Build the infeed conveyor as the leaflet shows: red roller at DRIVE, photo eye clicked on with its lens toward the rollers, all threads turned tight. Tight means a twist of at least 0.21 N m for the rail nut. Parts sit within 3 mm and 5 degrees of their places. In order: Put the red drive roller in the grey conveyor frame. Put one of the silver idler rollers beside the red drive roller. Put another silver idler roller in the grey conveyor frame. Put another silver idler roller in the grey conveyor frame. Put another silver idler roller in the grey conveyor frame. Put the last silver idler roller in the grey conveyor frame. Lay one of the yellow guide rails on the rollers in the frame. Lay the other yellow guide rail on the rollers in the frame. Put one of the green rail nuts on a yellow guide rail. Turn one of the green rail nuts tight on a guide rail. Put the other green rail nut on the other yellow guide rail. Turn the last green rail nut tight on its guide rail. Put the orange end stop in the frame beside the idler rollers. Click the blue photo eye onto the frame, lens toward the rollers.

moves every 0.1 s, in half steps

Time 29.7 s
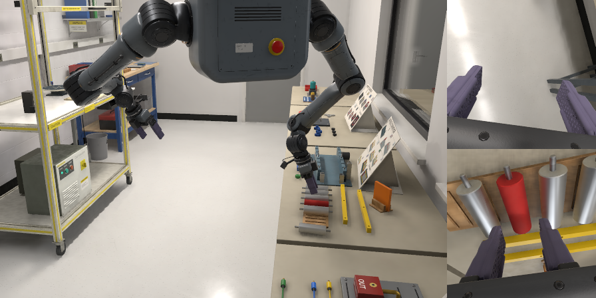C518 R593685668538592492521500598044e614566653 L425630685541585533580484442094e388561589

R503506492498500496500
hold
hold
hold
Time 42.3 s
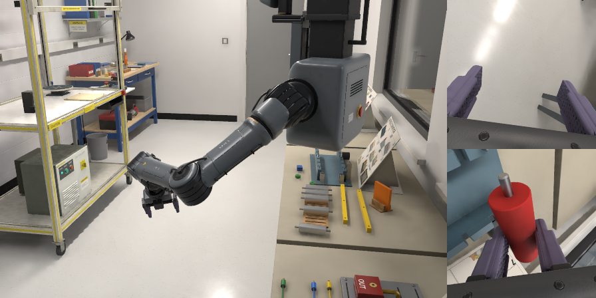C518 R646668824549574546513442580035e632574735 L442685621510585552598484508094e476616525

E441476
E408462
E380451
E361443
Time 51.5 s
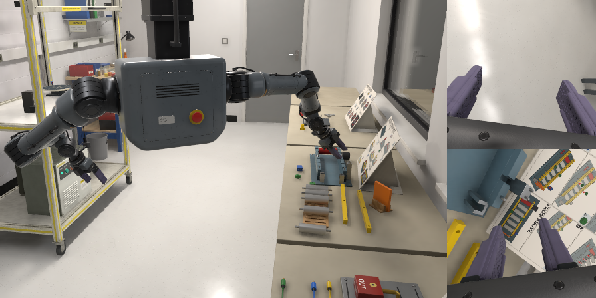C518 R641669736567574507559441555043e578574677 L357685701540585535583484446094e328616600

B521539425
B521537428
B519535433
B517532440
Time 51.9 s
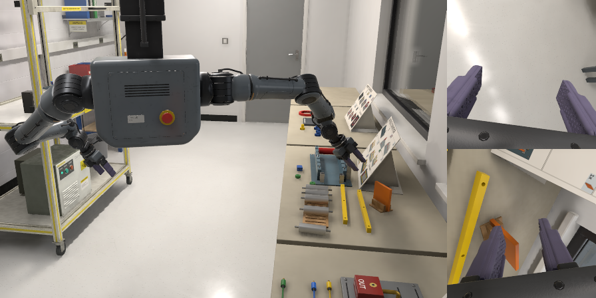C518 R649669696567574492570441541043e575574651 L364685723546585526569484430094e314616631

B514528447
B512523457
B509517468
B506511479
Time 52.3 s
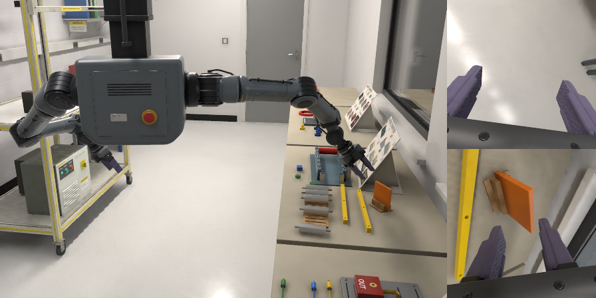C518 R650669675566574485574441533043e569574635 L369685733549585521561484422094e308616651

B502505490
hold
hold
hold
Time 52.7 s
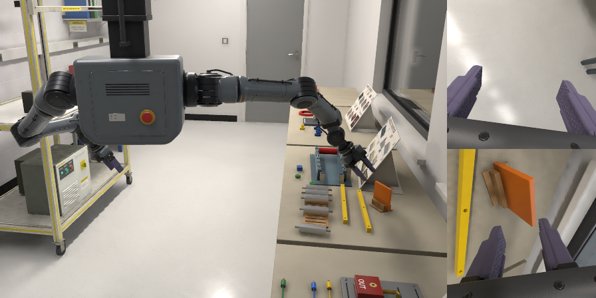C518 R650669671565574484574441532043e569574633 L371685734549585520560484421094e308616654

hold
hold
hold
R487504509496494502500
R474510519490488503500
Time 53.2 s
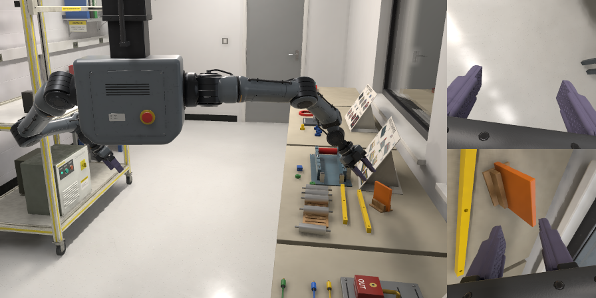C518 R649669672565574484574442534043e569574633 L371685734549585520560484421094e308616654

R461514530486482503500
R452516535481478504500
R446520539479476506500
R443522543477476506500
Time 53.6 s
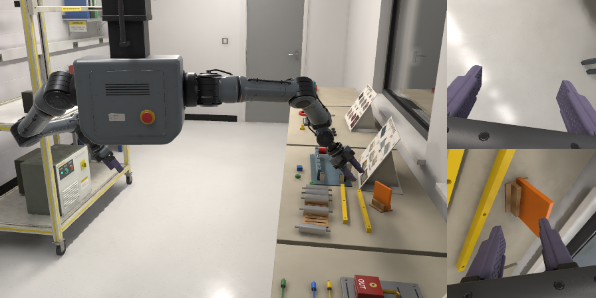C518 R639672679566574485569450552043e567575638 L371685734549585520560484421094e308616654

R441522542477474506500
R439522542477474506500
R442520540477474506500
R441520542477474506500
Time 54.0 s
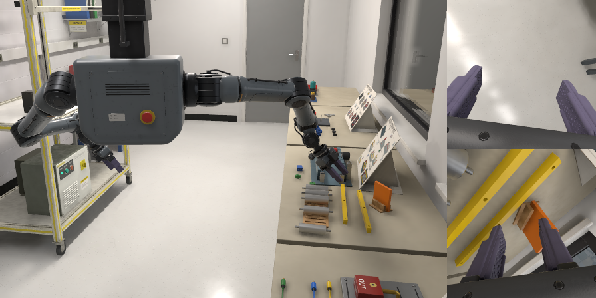C518 R626677689566574485558463573043e564576646 L371685734549585520560484421094e308616654

R441522542477474506500
R441522542477474506500
R441522542477474506500
R441520542477474506500
